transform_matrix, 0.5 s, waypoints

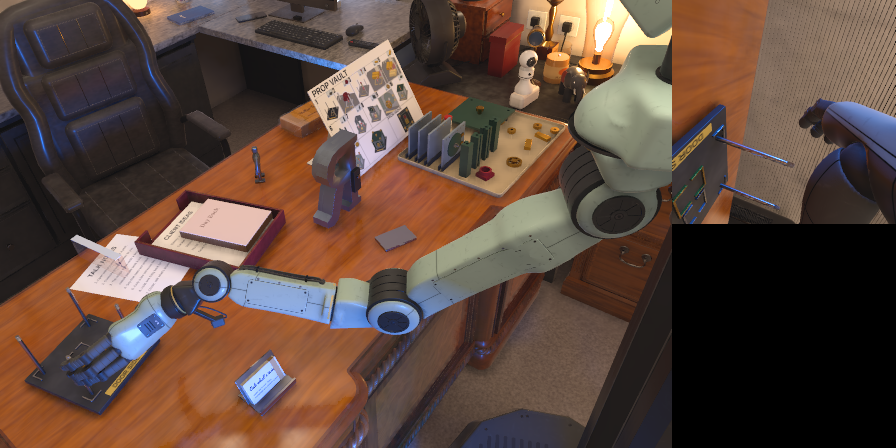R 945 180 140, 90 -14 -41, 16 99 0, 115, tips 19 -44 126, 27 155 126, 5 156 127, -16 156 122. Base. Camera 267 708 983, 24 -72 -65, -97 -25 -8
matrix: -0.404 0.156 0.902 0.945 0.067 0.988 -0.141 0.180 -0.913 0.003 -0.409 0.140; gripper: 0.115; thumb: 0.019 -0.044 0.126; index: 0.027 0.155 0.126; middle: 0.005 0.156 0.127; ring: -0.016 0.156 0.122
base: 0.000 0.000 0.000

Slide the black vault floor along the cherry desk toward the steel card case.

matrix: -0.404 0.156 0.901 0.945 0.067 0.988 -0.141 0.180 -0.912 0.003 -0.409 0.097; thumb: 0.020 -0.044 0.126; index: 0.027 0.155 0.127
